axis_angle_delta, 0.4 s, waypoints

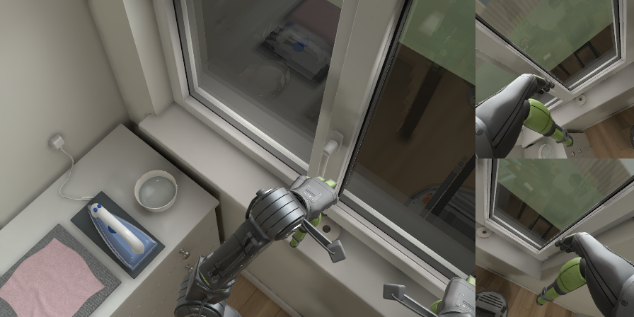R 291 47 1511, 0 0 -100, 100 0 0, 96, tips 15 -12 123, 21 106 124, 4 106 125, -13 107 122, -28 104 102. L 287 316 1511, 0 0 -100, -100 0 0, 96, tips 15 12 123, 21 -106 124, 4 -106 125, -13 -107 122, -28 -104 102. Camera -80 163 2450, 35 33 -88, 65 -76 -2

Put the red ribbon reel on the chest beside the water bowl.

right position: 0.0 0.0 0.0
left position: 0.4 0.0 -0.9; rotation: 0.21 -0.40 -0.89 2.2
